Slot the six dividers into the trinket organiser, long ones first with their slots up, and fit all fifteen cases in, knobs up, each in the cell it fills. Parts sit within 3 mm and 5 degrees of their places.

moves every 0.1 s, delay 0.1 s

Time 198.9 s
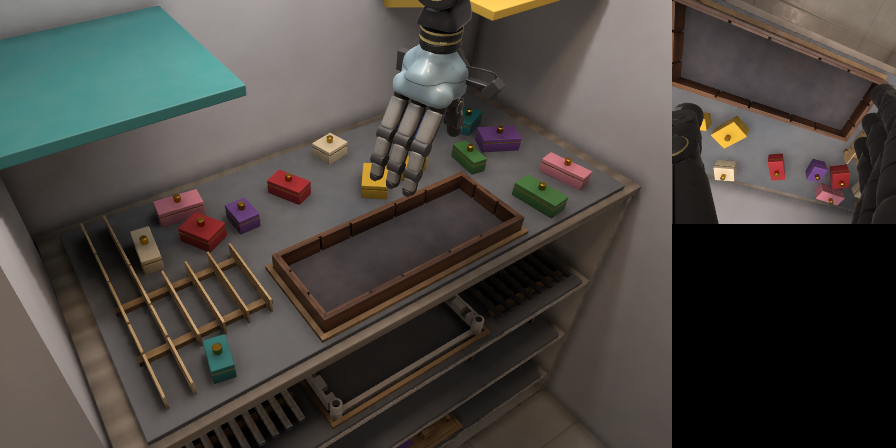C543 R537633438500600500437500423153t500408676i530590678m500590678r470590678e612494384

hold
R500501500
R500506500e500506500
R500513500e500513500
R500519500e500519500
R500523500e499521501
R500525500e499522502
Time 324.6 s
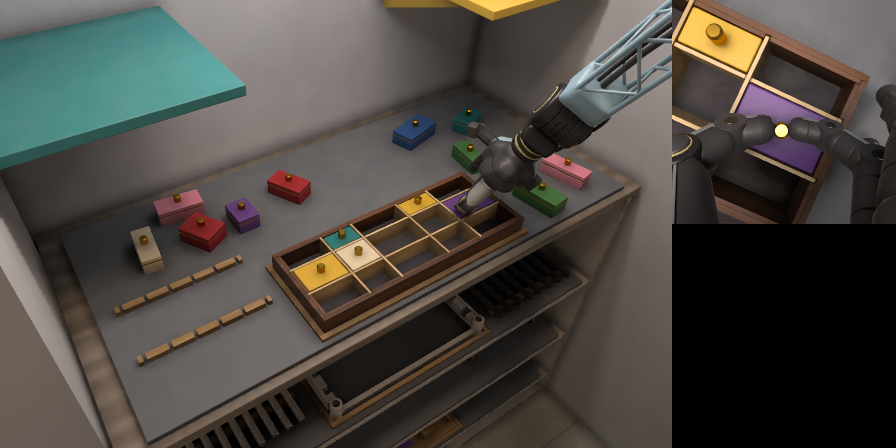C543 R569686471462587530557497582011t500479658i530595677m500514661r470595677e625536384

Rt500499500
Rt500497500m500503500
Rt500493500i500510495m500509499r500511495
Rt500491501i500516491m500510500r500519490
Ri500517490m500507500r500523486
Rt500494501i500515490r500519487
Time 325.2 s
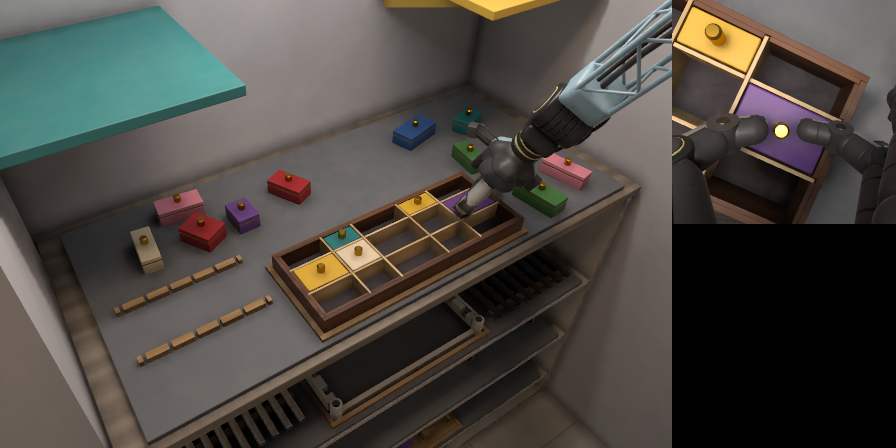C543 R569686471462587530557497582027t500473657i530606671m500523660r470607671e625536384

R501497500500499500500t500496502i500514490r500513490
R502489501499497499500t500497501i500511491r500507494
R509483503499492497500t500501501i500508493r500503497
R522484508498484495500t500504500r500504496
R536490512496478493500t500505500
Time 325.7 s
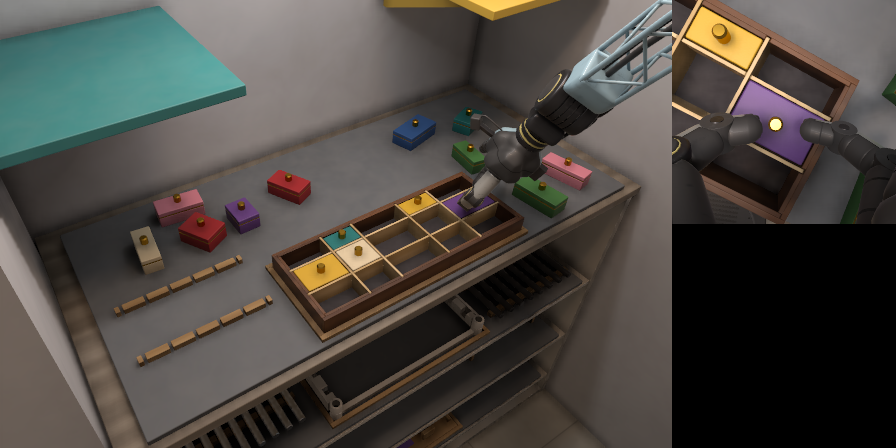C543 R571681472462589525550497587033t500469658i530623658m500525660r470620661e625535381

R543496514495475491500
R544499514496474490500m500499500r500503497
R543500514498474490500r500503497
R543501514499474490500
R541501513499475490500r500503497e499509515
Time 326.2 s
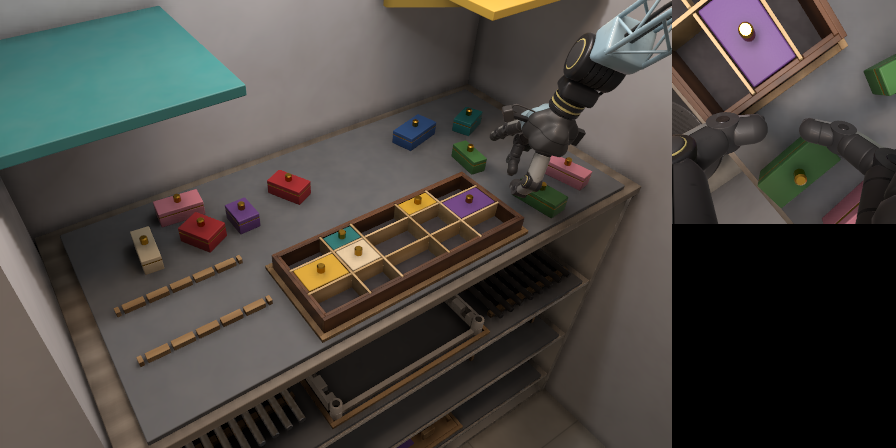C543 R594679479470595504505497600028t500473658i530625657m500524660r470620661e628538388

R537502511500477491500e495508513
R527503508501482493500e494507509
R518504505501488495500r500503497e496505506
R508502503
R502500501500499499500r500503497
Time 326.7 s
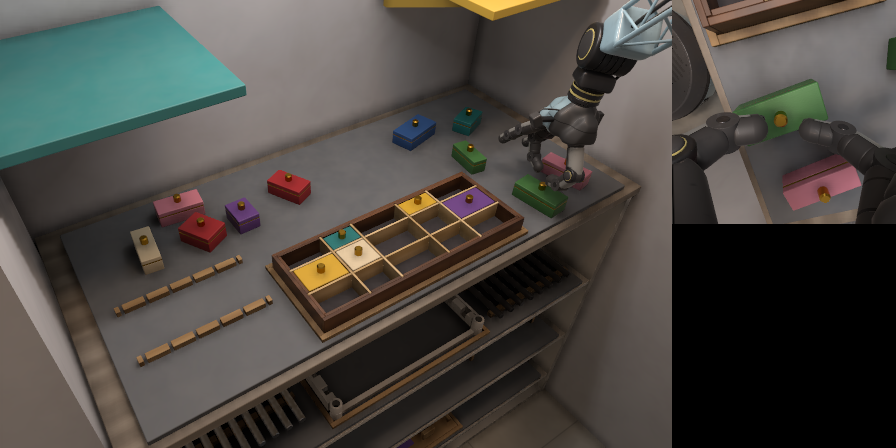C543 R610681483482598497471498596027t500473658i530625657m500524660r470618663e627541394

Rr500503497
hold
R500504500t500503500m500497500r500508493
R500513498t500505500m500495500
R499519498m500495500
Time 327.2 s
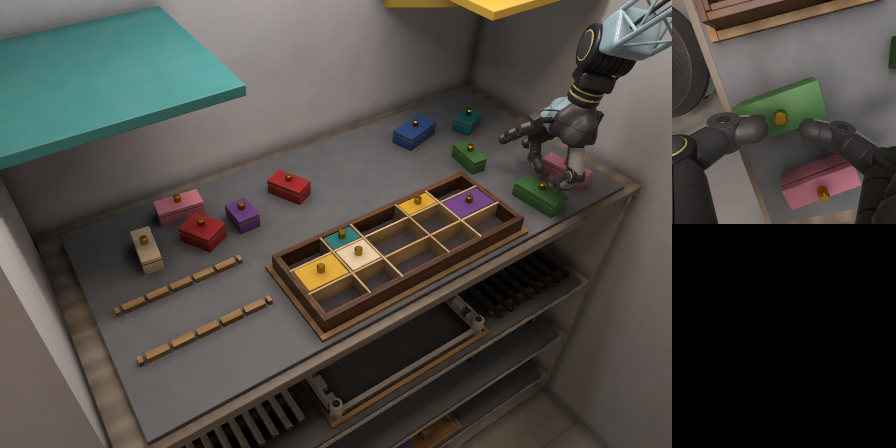C543 R610682483483598497471498596025t500474658i530625657m500522660r470618663e627542394

R499517499t500504500m500495500
R500511500t500504500m500495500
R500505499m500495500
Rt500503500m500495500
Rt500499499m500498499
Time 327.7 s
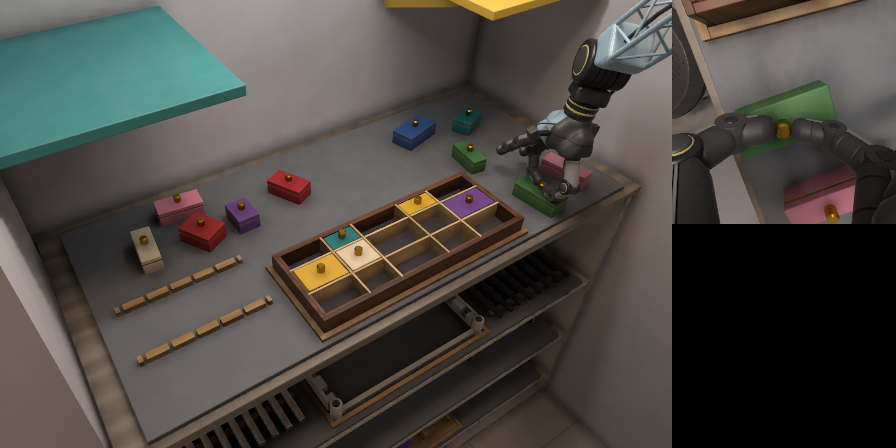C543 R610688483483598497471498596012t500480658i530625657m500516660r470622660e627544398

Rt500503497i500496504m500491495r500501499
Rt500508495i500493506m500485491r500497503
Rt500510495i500493506m500483490r500493506
Ri500492506r500492506
R500499500t500511496i500492506m500483491r500492506
R499492500501503500500i500492506r500494505
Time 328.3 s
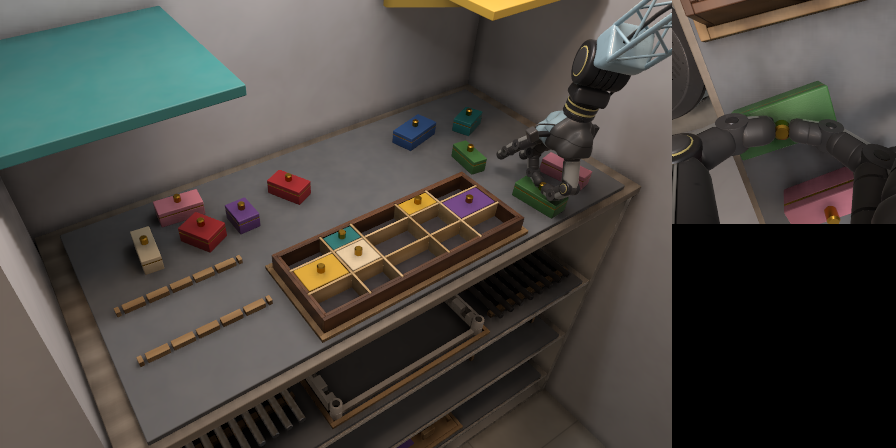C543 R610688482483598497471498596009t500481656i530617663m500513659r470616665e627544398

R498481499501507500500i500492505r500493505
R492470493501513499500t500510495i500492505r500496503
R484464488501519499500i500492505m500482490r500498501
R473468481502523498500i500492505
R467476476502525498500
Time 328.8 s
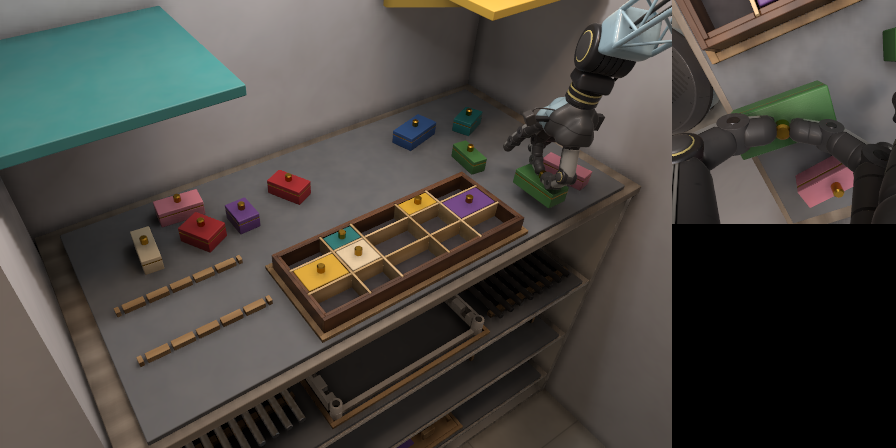C543 R606677480483599501490497599009t500482657i530605671m500514660r470607671e625538388

R463486474501524498500
R462492473500523498500
R462496474501522498500
R463499474501521498500
R464500475501521498500
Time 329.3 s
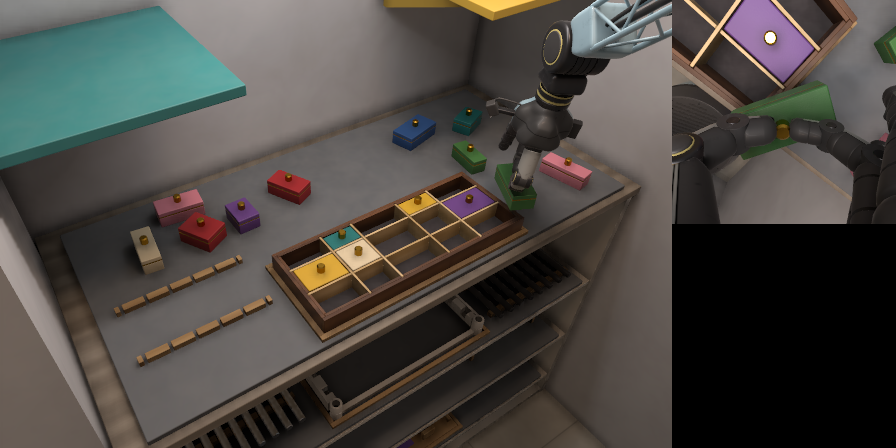C543 R587670467489599510533494594009t500482657i530599675m500514660r470603673e616532370

R464500476500521498500
R464499475500521498500
R464500475500522498500
R463500475500522498500
R461500474500523498500
